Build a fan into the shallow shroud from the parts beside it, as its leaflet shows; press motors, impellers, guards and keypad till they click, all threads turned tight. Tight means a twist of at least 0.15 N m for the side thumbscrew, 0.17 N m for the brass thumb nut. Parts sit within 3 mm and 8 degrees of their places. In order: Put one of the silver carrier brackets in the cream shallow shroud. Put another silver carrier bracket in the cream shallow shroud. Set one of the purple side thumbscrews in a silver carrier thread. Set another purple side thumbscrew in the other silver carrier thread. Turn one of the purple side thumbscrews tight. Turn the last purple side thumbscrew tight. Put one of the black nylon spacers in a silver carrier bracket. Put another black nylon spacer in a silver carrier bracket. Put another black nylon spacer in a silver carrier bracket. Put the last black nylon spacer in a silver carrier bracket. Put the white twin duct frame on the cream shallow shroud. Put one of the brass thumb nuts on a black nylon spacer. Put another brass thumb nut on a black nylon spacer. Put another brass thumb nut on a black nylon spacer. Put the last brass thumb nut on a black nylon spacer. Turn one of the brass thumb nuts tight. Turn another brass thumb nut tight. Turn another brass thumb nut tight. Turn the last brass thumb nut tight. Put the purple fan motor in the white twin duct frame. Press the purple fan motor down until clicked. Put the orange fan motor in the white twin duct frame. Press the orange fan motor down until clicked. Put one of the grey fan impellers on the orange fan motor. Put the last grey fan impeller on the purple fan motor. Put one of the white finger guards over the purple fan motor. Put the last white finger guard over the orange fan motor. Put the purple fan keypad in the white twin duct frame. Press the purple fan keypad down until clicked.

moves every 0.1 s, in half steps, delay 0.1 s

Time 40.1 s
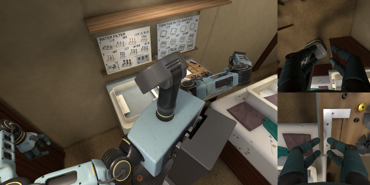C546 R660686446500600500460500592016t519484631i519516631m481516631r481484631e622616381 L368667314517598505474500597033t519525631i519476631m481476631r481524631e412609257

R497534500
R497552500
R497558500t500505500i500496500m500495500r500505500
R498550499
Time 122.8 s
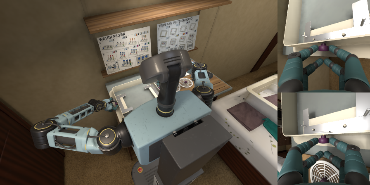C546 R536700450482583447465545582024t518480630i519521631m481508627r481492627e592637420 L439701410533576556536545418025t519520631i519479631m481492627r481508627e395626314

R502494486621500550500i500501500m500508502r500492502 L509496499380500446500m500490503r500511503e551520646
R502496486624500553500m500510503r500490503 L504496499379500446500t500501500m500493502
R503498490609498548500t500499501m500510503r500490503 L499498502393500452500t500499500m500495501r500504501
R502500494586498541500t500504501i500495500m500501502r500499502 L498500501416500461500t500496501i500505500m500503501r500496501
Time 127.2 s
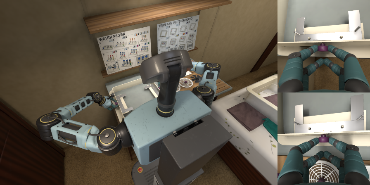C546 R537700450477587457463533587019t519483631i519518631m481506627r481494627e596636419 L439701410536581546538533413019t519516631i519480632m481494628r481507628e396625316

R504502501460500481500 L501498496543502515500t499496498i500507497m500496501r500504501
R506502500478500489500t500513495i500480492m500493496r500508496 L509498497527502508500t499496499i500505498m500495502r500505502
R506502500492500493500 L512498495t499496499i500504498r500505501
Rm500493497r500507497 L509498497t500495498i500507498m500499500r500501500
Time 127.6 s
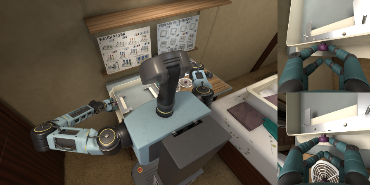C546 R537700450485576437467556576019t519483631i519518631m481506627r481494627e585639422 L438701410529571564533556424021t519517631i519480631m481491629r481510629e395629311

Lt500494498i500509497m500502499r500498499
Lt500493498i500511497m500504499r500496499
Lt500490496i500514495m500507497r500493497
Li500514495r500493497
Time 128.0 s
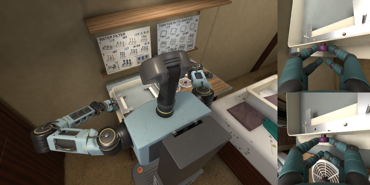C546 R537700451487576436468557575019t519483631i519518631m481506627r481494627e584639422 L439701410529570566532557425020t518517631i519480631m481491629r481510629e395629311

Lt500492497i500512496m500502499r500497499
Lt500493498i500510497m500499500r500500501
Rt500512496i500481493
L502498499t500493498r500501500
Lt500494498i500508497m500499500r500501500
Lt500495498i500507498m500498501r500502500
Rt500512496i500483494m500495498r500505498 Lr500502501
Rt500511496 Lt500493498i499509497m500500501r500499500
Ri500484494 Lt500490497i499513496m500505498r500496498
R499498496502500501500t500506498i500492497m500498499r500502499 L501496496498500499500t500495499i500507498m500502499r500498499
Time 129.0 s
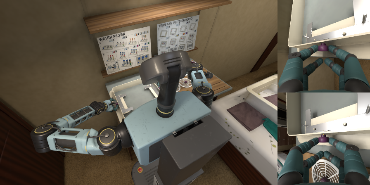C546 R537700451487576437468557575019t519482631i519518631m481506627r481494627e584639422 L440701410529570566532557425020t518517631i519481631m481491629r481509629e395630311

R497498495506500502500t500501500i500499500m500500499r500500499 L501494496494500498500t500501500i500499500m500499500r500501500
R497496495519500508500t500498500i500502500m500502500r500498500 L501492496481500492500t500503500i500498500m500496501r500504501
R498492493537500516500t500496500i500504500m500504500r500496500 L507488498463498484500t500504500i500496500m500494501r500506501
R499490491565500526500t500495500i500505500m500510502r500490502 L509490499435498474500t500505500i500495500m500490502r500510502
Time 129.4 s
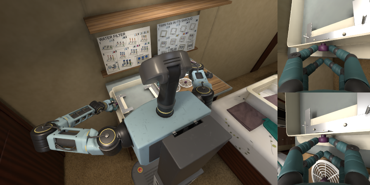C546 R537700450486578439467554577022t519481631i519519631m481507627r481493627e586639422 L440701410530572563533554423024t518519631i519479631m481492628r481509628e395628312

R499490489593500539500i500505500m500511503r500489503 L510494501407500463500i500498500m500490502r500510502
R502492488615500548500t500499500i500502500m500511503r500489503e669466393 L508496500386500450500t500502500m500491502r500509502
R504494489624500553500i500499500 L506496500377500443500m500494501
R504496489616500550500i500499500m500505501r500495501 L502496499385500446500m500496501r500504501
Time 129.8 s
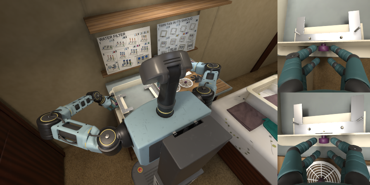C546 R537700450470593480461507592032t519477631i519524631m481518630r481482630e610634411 L440701409544586526540507409031t518523631i519476631m481481630r481519630e398625325

R502500492597498545500 L498502499403500455500
R502502494571498534500t500505500i500495500m500496500r500504500 L499504498430500468500t500494500i500506500m500504501r500496501
R503502497544496522500m500496500r500504500 L499506497455500482500m500505500r500495500
R501502496522498511500t500505500i500495500m500496500r500504500 Lt500494500i500506500m500505500r500495500
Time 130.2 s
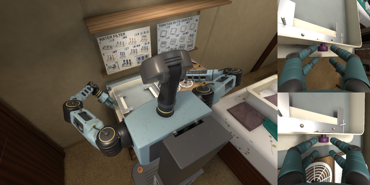C546 R537700451446578533467445577028t519478631i519523631m481521631r481479631e627631394 L440700408568570478533445423029t518522631i519477631m481479631r481522631e411635349

R501498496505498504500t500501500i500499500m500499500r500501500 L499502496494500498500t500497499i500505499m500504499r500496499
R499496496490500497500t500505498i500491497m500493498r500507498 L499500496511500505500t500493497i500512496m500511496r500489496
R497494495474500488500t500510496i500483493m500485494r500515494 L501498496527500513500t500488495i500519492m500517492r500483492
R497492497452502479500t500513494i500479491m500481492r500519492 L504496495548500521500t500487495i500521491m500517492r500483492
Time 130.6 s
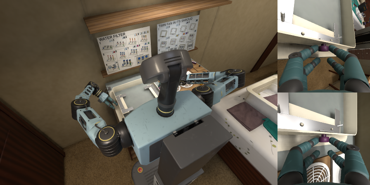C546 R537700451443573538469438572022t519482631i519519631m481517630r481483630e628631392 L440701408570566473531438428020t518518631i519481631m481485630r481515630e415637352

R496490499432500471500m500487494r500513494 L506492495568500529500t500486494i500522490m500513494r500487494
R496490501413500465500t500514495i500479491m500491496r500509496 L506492495585500537500t500486495i500522491m500509496r500491496e423444384
R495492503401500461500 L508490494598500541500e435452371
R494494505396500457500 L506492494604500543500e448462371
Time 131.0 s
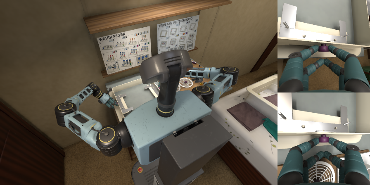C546 R537700451456589510463471588019t519483630i519518630m481506626r481494626e621632401 L441701408557582498538471412019t518516630i519482631m481494627r481506627e403629338

R496498505400500459500 L506494495603500540500
R496500505411498464500 L503496497592502535500
R499502504428500469500 L501498498575502527500t500488496i500521492m500508497r500492497e484520430
R499502502448500478500t500507498i500489496m500496498r500504498 L499500498555504519500t500494498i500511496m500504498r500496498
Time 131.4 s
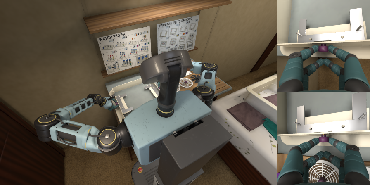C546 R537700451477587457463533587019t519483630i519518630m481506627r481494627e599636417 L440701409536581547538533414019t518516630i519482631m481494627r481506627e396624318

R501502498469500484500t499500500i500499500m500500499r500500499 L499502496534502511500t500499500i500499500m500500499r500500499
Rt500498500i500502500m500502500r500498500 L499500496515502505500t500502500i500498500m500498500r500502500
R501500496499500498500t500496500i500504500m500504500r500496500 L503498497502500501500t500504500i500496500m500496500r500504500
R501498496517500505500t500496500e531484493 L507494498483500495500t500506500i500496500m500491502r500509502
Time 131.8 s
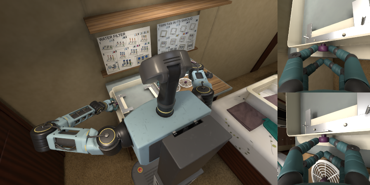C546 R537700451486577437467556576022t518482631i519520631m481507627r481493627e585639422 L440701410530570565533556424022t518518631i519480632m481493627r481507627e395629311

R500494494540500514500t500498500 L511490497462500486500m500489503r500511503
R500490492567500527500t500499500i500501500m500508502r500492502 L509492499435498474500t500502500i500499500m500489503r500510503
R499490489593500539500t500499500m500510503r500490503 L506494500407500461500m500492502r500508502
R502492488613500547500m500510503r500490503 L504496501386500450500m500495501
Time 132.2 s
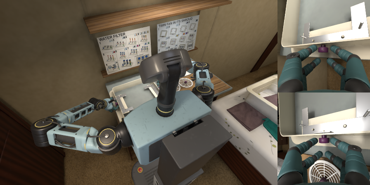C546 R537700450481586452464539585028t518478631i519523631m481511627r481489627e595636419 L440701409534578552537540416031t518523631i519476632m481483629r481517629e396624316

R504496489624500553500m500507502r500493502 L504496501377502443500m500497501r500503501
R504496489616500550500m500505502r500495502 L501496502385500446500m500498501r500502501
R504498493599498545500 L500500500403500455500
R502500494571498534500t500504500i500496500m500497501r500503501 L499502498428500467500t500496500i500506499m500504500r500496500
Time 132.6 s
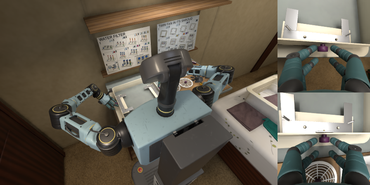C546 R537700451456589513463469587029t518477631i519523631m481521630r481479630e622632400 L440701409559581496538468413031t518523631i519476631m481478631r481522631e404629339

R501502496545496522500 L497504497455500482500m500505500r500495500
Rt500504500i500496500m500495500r500505500 Lt500496500i500506500m500505500r500495500
R499498496505498504500t500504500i500496500m500496500r500504500 L499502496494500500500t500496500i500499500m500504500r500496500
R499496496489500496500t500502500i500496499m500496499r500504499 L502500494511500505500t500497499i500506498m500505498r500495498
